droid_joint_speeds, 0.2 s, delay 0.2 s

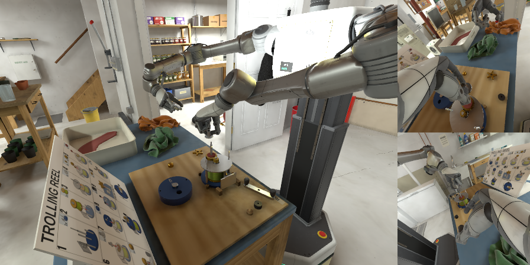R joints 54 66 -60 79 147 -81 -30, 537 -292 212, -71 41 -57, 50 87 0, 21, tips 15 24 122, 17 77 124, 7 47 80, -11 43 71. L joints 75 47 -94 123 38 -46 75, 537 -19 179, -13 -12 -98, -76 65 2, 3, tips 18 -37 122, 19 -64 123, 7 -48 68, -11 -46 60. Torso joints 804. Base. Camera 852 558 498, -39 -82 -43, -89 44 -4

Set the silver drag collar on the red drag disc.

[0.00, 0.00, 0.00, 0.00, 0.00, 0.00, 0.00, 0.79, 0.000, 0.000, 0.000, 0.000, 0.000, 0.000, 0.000, 0.000, 0.000, 0.000, 0.000, 0.000, -0.09, 0.03, -0.03, -0.06, 0.00, 0.11, -0.12, 1.00, 0.000, 0.000, 0.000, 0.000, 0.000, 0.000, 0.000, 0.000, 0.000, 0.000, 0.000, 0.000, 0.000, 0.000, 0.000, 0.00]
